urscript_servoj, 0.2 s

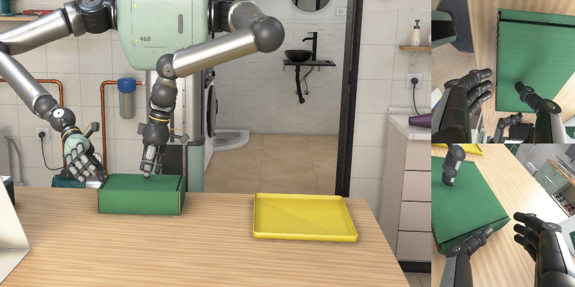R joints 51 65 -102 118 12 -18 117, 498 -138 96, 63 57 -53, 78 -44 45, 36, tips 0 -27 144, 23 27 146, 0 27 146, -23 27 147. L joints 85 21 -109 109 -60 -10 -4, 420 2 92, 0 -21 -98, 100 3 0, 40, tips 0 30 145, 23 -28 147, 0 -28 147, -23 -28 147. Torso joints 891. Base. Camera 2025 313 595, -97 -7 -25, -7 100 1
servoj([0.8824, 1.1269, -1.7762, 2.0572, 0.2008, -0.3148, 2.0407]) # right
rq_move(182) # right
set_thumb([0.000, -0.027, 0.144]) # right
set_index([0.023, 0.027, 0.146]) # right
set_middle([0.000, 0.027, 0.146]) # right
set_ring([-0.023, 0.027, 0.147]) # right
servoj([1.4801, 0.3740, -1.8958, 1.8999, -1.0415, -0.1783, -0.0739]) # left
rq_move(173) # left
set_thumb([0.000, 0.030, 0.145]) # left
set_index([0.023, -0.028, 0.147]) # left
set_middle([0.000, -0.028, 0.147]) # left
set_ring([-0.023, -0.028, 0.147]) # left
set_torso([0.891])
set_base([0.000, 0.000, 0.0000])

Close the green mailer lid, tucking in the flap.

servoj([0.8737, 1.1137, -1.7833, 2.0422, 0.2046, -0.3255, 2.0259]) # right
rq_move(143) # right
set_thumb([0.000, -0.046, 0.147]) # right
servoj([1.4642, 0.3572, -1.8782, 1.7788, -1.0629, 0.0006, -0.1334]) # left
rq_move(169) # left
set_thumb([0.000, 0.032, 0.145]) # left
set_base([0.000, 0.000, -0.0002])
